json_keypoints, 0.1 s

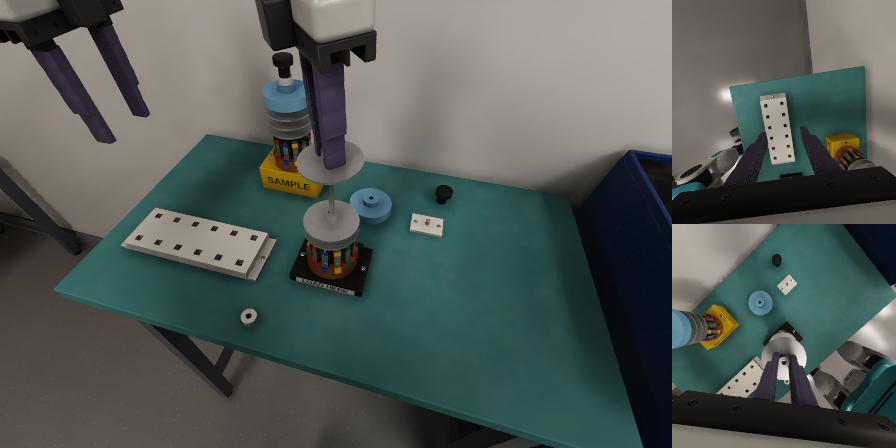R 453 39 244, 3 -7 -100, -88 -47 1, 18. L 524 340 228, 0 0 -100, 98 -19 0, 60. Base. Head 5 49. Camera 148 7 462, 66 5 -75, 8 -100 0
{"right": {"points": [449.2, 46.9, 364.1, 469.3, 47.6, 244.3, 436.0, 30.0, 244.6]}, "left": {"points": [523.6, 340.3, 347.6, 562.7, 332.6, 227.6, 484.5, 348.1, 227.6]}, "base": [0.0, 0.0, 0.000], "head": [0.081, 0.849]}

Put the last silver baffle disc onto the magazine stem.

{"right": {"points": [449.1, 46.2, 349.2, 461.5, 43.4, 229.4, 443.8, 34.1, 229.5]}, "left": {"points": [523.6, 339.6, 347.5, 562.6, 332.0, 227.4, 484.3, 347.5, 227.6]}, "base": [0.1, 0.0, 0.000]}
